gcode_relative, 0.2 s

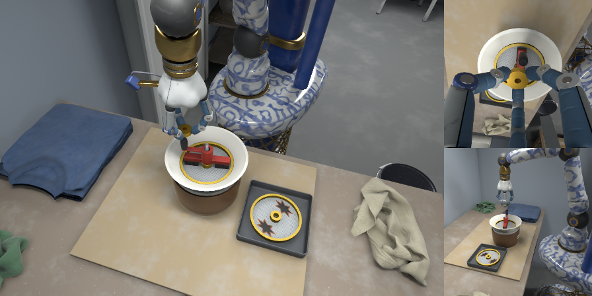R 476 102 1053, 0 0 -100, -99 -11 0, 23, tips 0 -19 146, 17 10 146, -16 10 146. Base. Camera 789 416 1507, -53 -37 -76, -60 80 4

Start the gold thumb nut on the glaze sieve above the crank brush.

G91 G1 X-18.7 Y21.5 Z-4.2 A-0.1 B0.0 C6.1 S7.5
